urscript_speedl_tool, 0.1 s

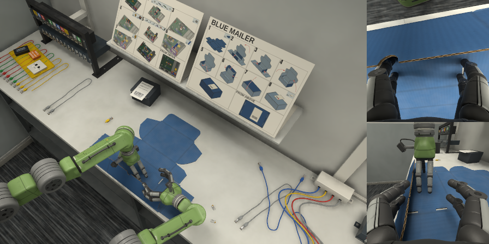R -131 1249 605, -69 24 68, 70 -2 71, 77, tips 18 -44 147, 18 49 146, -18 49 147, -18 -59 145. L -237 1304 700, 1 100 1, -67 0 75, 126, tips 19 75 146, 18 -75 146, -18 -75 147, -18 75 147. Base. Camera 2168, 0 81 59, 100 0 0

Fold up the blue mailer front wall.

speedl(in_tool([-0.034, -0.105, -0.013, 0.00, 0.00, 0.00]), a=5) # right
rq_move(89) # right
set_thumb([0.000, 0.000, 0.000]) # right
set_index([0.000, 0.000, 0.000]) # right
set_middle([0.000, 0.000, 0.000]) # right
set_ring([0.000, 0.015, 0.001]) # right
speedl(in_tool([0.000, 0.000, 0.000, 0.00, 0.00, 0.00]), a=5) # left
rq_move(16) # left
set_thumb([0.000, 0.000, 0.000]) # left
set_index([0.000, 0.000, 0.000]) # left
set_middle([0.000, 0.000, 0.000]) # left
set_ring([0.000, 0.000, 0.000]) # left
set_base([0.000, 0.000, 0.00])
